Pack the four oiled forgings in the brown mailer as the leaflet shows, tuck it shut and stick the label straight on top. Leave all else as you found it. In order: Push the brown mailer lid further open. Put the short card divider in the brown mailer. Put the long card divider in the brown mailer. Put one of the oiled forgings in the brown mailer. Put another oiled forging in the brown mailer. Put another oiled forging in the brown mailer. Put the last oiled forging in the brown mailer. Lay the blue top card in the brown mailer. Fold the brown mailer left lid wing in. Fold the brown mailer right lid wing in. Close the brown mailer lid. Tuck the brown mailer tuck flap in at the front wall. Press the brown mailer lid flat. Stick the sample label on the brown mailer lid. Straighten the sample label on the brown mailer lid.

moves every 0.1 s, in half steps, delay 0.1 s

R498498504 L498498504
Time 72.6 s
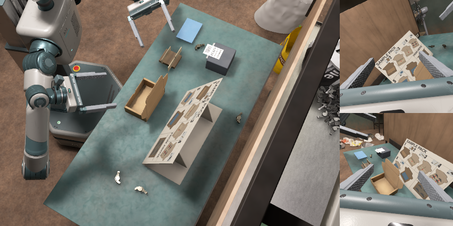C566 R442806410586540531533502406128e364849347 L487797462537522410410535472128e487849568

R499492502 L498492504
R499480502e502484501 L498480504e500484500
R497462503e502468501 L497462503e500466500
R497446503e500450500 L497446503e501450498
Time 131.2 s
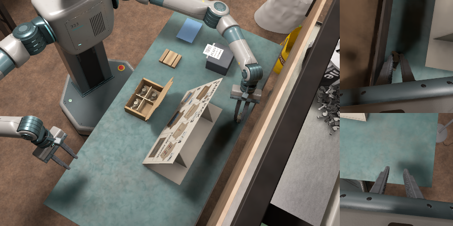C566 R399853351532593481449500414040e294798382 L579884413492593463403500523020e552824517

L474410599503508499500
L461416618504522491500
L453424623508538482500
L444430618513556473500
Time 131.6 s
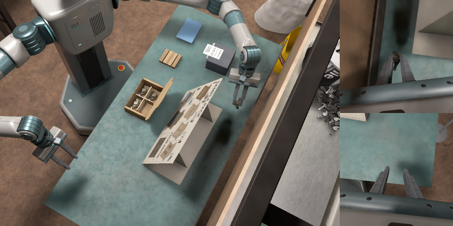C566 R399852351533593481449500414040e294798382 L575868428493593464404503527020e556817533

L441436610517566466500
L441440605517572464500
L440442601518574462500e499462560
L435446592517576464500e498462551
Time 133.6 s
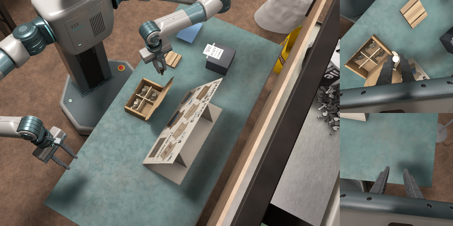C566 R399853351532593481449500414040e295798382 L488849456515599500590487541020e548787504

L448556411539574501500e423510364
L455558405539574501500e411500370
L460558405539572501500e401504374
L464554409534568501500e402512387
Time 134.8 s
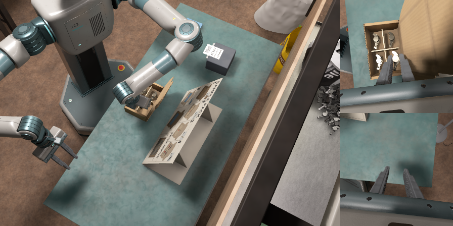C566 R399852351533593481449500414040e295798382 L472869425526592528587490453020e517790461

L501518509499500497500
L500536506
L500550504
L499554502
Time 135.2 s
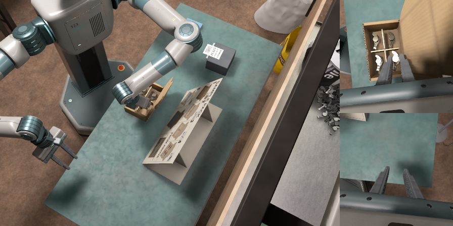C566 R399853351533593481449500414040e294798382 L472872426527592528587488453020e517791461

L501554503498500499500
L499548502
L499532502
hold
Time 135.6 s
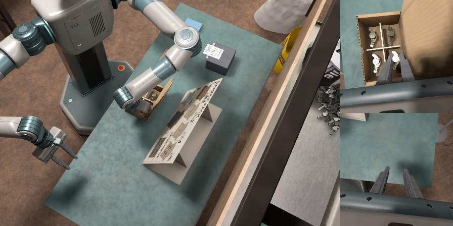C566 R399853351533593481449500414040e295798382 L472881426528592528587488453020e517798460

L501502503
hold
hold
hold
hold
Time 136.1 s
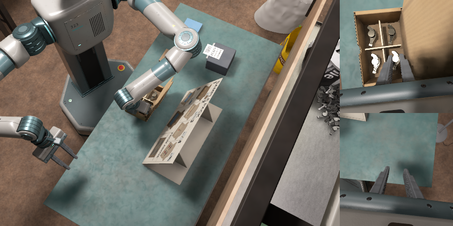C566 R399853351533593481449500414040e294798382 L472884426528592527587488453020e517799460

L500498504
hold
hold
L501498503
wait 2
L501498503500500500510
L501498503500500500504
L501478503
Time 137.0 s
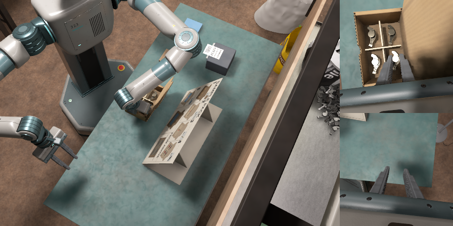C566 R399853351533593481449500414040e294798382 L472884426528592527587488453030e517799460

L501446503
L500410506497498501500e502442510
L496390514493494501500e510424522
L492398536481480503500
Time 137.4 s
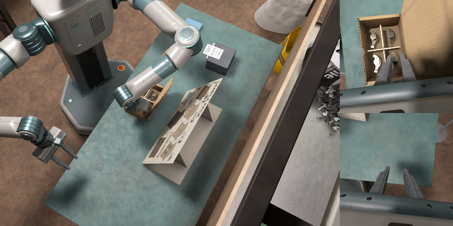C566 R399853351533593481449500414040e295798382 L472876426527592527587488453024e518794461

L485430567466464508500
L484460595455448509500
L486476611452438512500
L497482620460430512500
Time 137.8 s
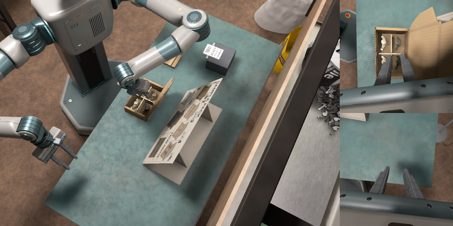C566 R399853351533593481449500414040e295798382 L470862436521597514595484472024e527783472

L513486625475424513500e572486613
L529492627490418513540e570494618
L544496627505418513540e570504629
L554498625515418515540e567516641
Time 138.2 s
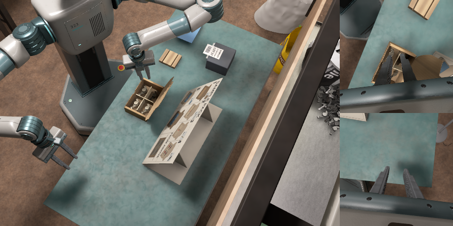C566 R399853351533593481449500414040e294798382 L472859457511599502598489519035e540779492

L561498619521418517540e560526653
L562498615521418517538e553530668
L566498612522418516500e545536682
L568496611518420514500e530536697
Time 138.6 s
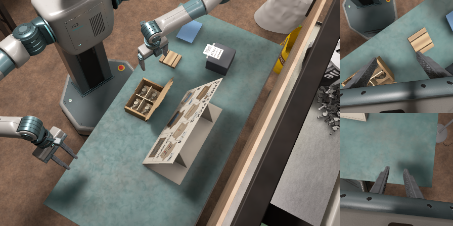C566 R399853351533593481449500414040e294798382 L482859478497599513577494563113e552782519

L572496613514418514500e510544714
L576496614510420513500e489540729
L577496617505422509500e465552733
L571498616501426507500e443564725
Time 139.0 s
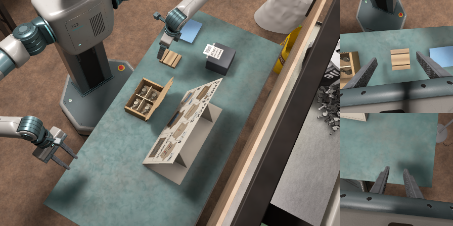C566 R399853351533593481449500414040e294799382 L495858497480597516538492592113e555790558

L561500619500428504500
L551502621498430504500
L540504623498430504500
L531506622498428504500
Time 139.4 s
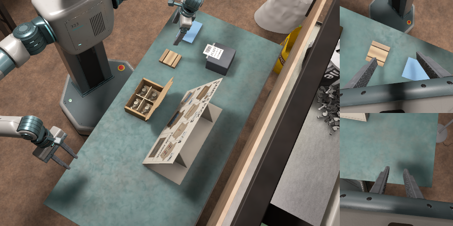C566 R399852351533593481449500414040e294798382 L507858518470595504493493600113e542803598

L536510615497424503500e349566654
L550516603495420502500e346554630
L572526587493418501500e357544603
L592534571491418501500e380540573
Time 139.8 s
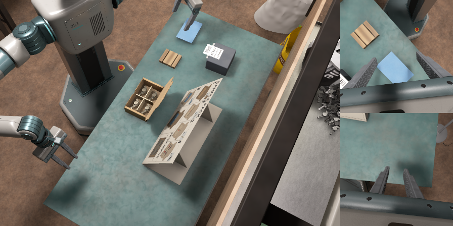C566 R399852351533593481449500414040e295798381 L514860538469594487449496586113e515816627

L598538556491426501500e407536550
L592536545491436501500
L562524528494460500500
L531512513497480497500
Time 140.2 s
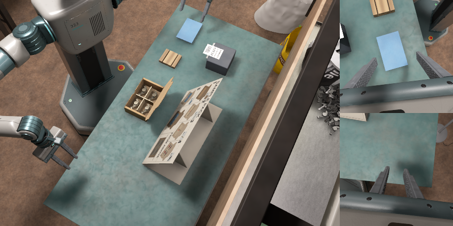C566 R399852351533593481449500414040e295798381 L529866549478592468416498554113e497823638

hold
hold
hold
L499498502
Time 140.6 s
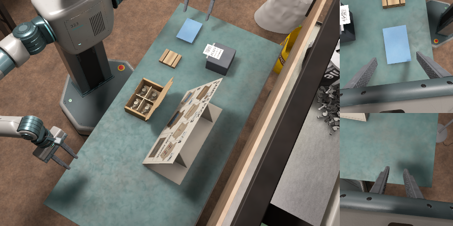C566 R399852351532593481449500414040e295798381 L533868550482592465411500546113e494824639

hold
hold
L498498499
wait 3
L496512500
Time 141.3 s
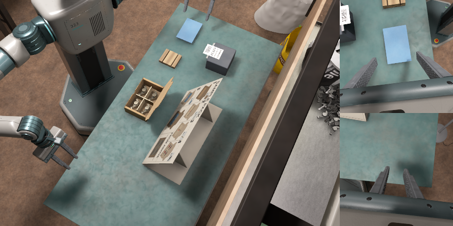C566 R399852351532593481449500414040e295798381 L533868550482592465411500546113e494824639

L492526499
L488542497500498500500
L488548497e488512504
L490548498e491514501
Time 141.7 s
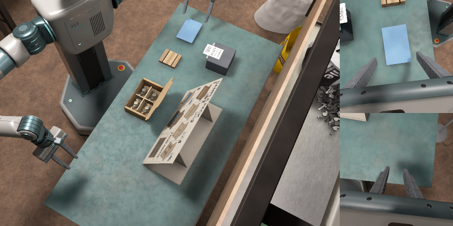C566 R399852351532593481449500414040e295798381 L532872550482592465411500546113e493824639

L496546500e494512500
L497544501e496508498
L499538502e496506500
L497526501
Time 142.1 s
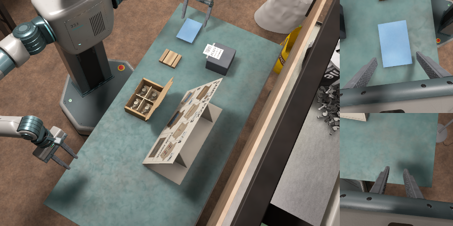C566 R399852351532593481449500414040e295798381 L531881549482592465411500546113e492826640

hold
hold
L499498502
L499498502500500500497
